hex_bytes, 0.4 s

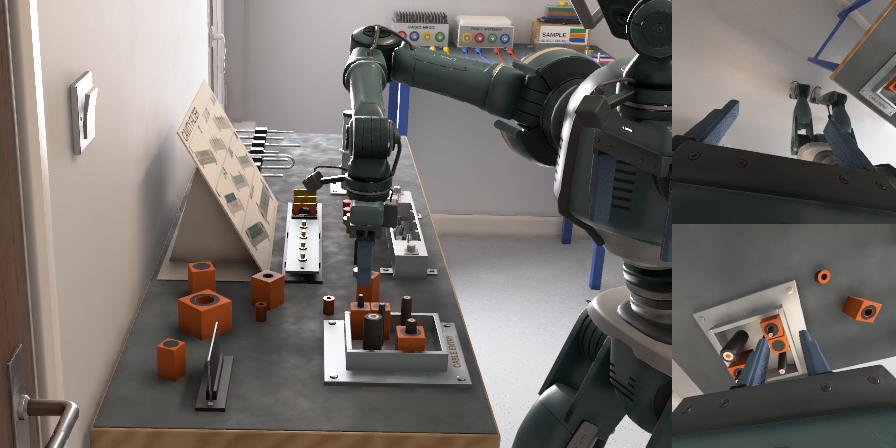R 61 588 1424, 0 100 0, 6 0 100, 39. L 317 350 983, 0 100 0, -36 0 93, 110. Base. Camera 696, 1 34 94, 100 -3 0

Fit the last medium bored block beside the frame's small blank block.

BA3A3484C7F4800B4D8DD800800800800800800000800800800
